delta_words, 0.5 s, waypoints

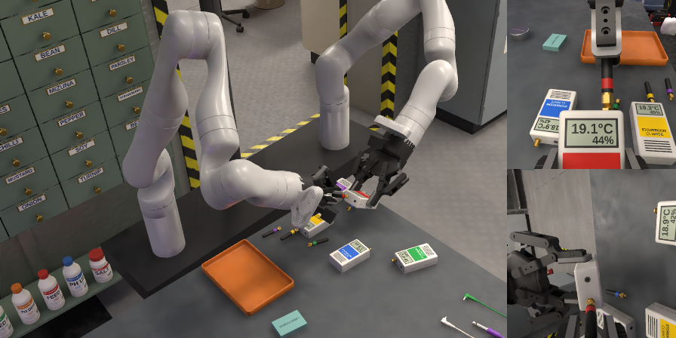R 83 827 989, 61 58 53, -52 81 -28, 18. L 166 874 1043, -62 57 -53, -65 0 76, 44. Camera 971, -6 60 80, 100 10 0

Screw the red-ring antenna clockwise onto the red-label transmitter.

R right 1 up 1 tipnear 21 ccw 20 tipright 18 open 1 L left 1 up 1 tipaway 0 close 10
